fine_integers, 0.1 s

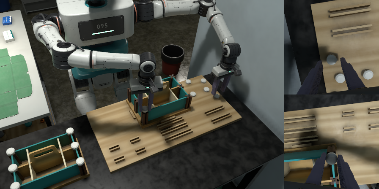R 456 96 145, 0 0 -100, -17 -99 0, 30. L 409 526 68, 0 0 -100, 9 -100 0, 48. Base. Camera 1124 -184 986, -64 25 -72, 34 94 2
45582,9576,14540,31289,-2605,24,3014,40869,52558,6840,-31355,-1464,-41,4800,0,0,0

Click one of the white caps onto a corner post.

45581,9576,14041,31292,-2608,31,2034,40869,52559,6844,-31363,-1469,-55,4800,-1,-2,-3
